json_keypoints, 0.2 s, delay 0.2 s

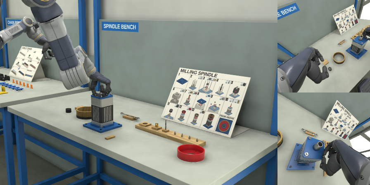R 479 -33 1010, 0 0 -100, 93 -36 0, 0, tips 16 36 105, 19 57 108, 6 44 67, -10 40 60, -21 40 55. L 462 352 1152, -8 -33 -94, -97 25 -1, 8, tips 18 -30 106, 18 -64 108, 6 -43 74, -10 -40 66, -21 -39 59. Base. Camera -478 -1222 1382, 70 68 -22, 70 -71 1
{"right": {"points": [479.7, -33.3, 1130.3, 470.1, -29.2, 1010.3, 488.8, -36.4, 1010.3], "thumb": [16.5, 35.8, 105.4], "index": [19.3, 57.3, 107.7], "middle": [6.4, 43.5, 67.3], "ring": [-9.5, 40.0, 59.8], "little": [-21.3, 39.8, 54.6]}, "left": {"points": [471.8, 391.3, 1265.2, 448.5, 355.7, 1152.2, 476.1, 348.4, 1152.3], "thumb": [17.6, -30.3, 106.4], "index": [17.8, -64.1, 108.2], "middle": [6.0, -43.5, 74.0], "ring": [-9.9, -39.9, 66.0], "little": [-21.1, -39.1, 59.3]}, "base": [0.0, 0.0, 0.000]}

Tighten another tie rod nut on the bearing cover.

{"right": {"points": [477.9, -31.4, 1127.7, 474.2, -21.7, 1007.8, 480.8, -40.6, 1007.7], "thumb": [19.4, 46.6, 99.3], "index": [20.6, 45.0, 100.7], "middle": [6.5, 44.5, 63.9], "ring": [-9.5, 41.0, 57.8], "little": [-21.5, 41.5, 51.7]}, "left": {"points": [471.8, 391.7, 1265.2, 448.4, 355.9, 1152.1, 476.1, 348.7, 1152.3], "thumb": [17.7, -30.6, 106.8], "index": [17.3, -64.2, 108.1], "middle": [5.8, -43.9, 74.0], "ring": [-10.2, -40.3, 65.4], "little": [-21.2, -38.8, 59.4]}, "base": [0.0, -0.1, 0.000]}
